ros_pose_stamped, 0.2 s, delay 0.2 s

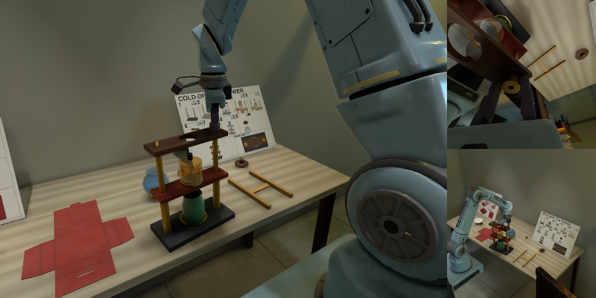R 540 -30 275, 1 0 -100, 90 -44 1, 35. Camera -17 282 477, 78 -48 -40, -52 -85 -1
pose: {position: {x: 0.5405, y: -0.0303, z: 0.2754}, orientation: {x: 0.847, y: 0.531, z: 0.002, w: 0.002}}
gripper: {position: 0.0355}

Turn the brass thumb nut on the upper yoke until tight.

pose: {position: {x: 0.5395, y: -0.0153, z: 0.2754}, orientation: {x: 0.519, y: 0.855, z: 0.000, w: 0.001}}
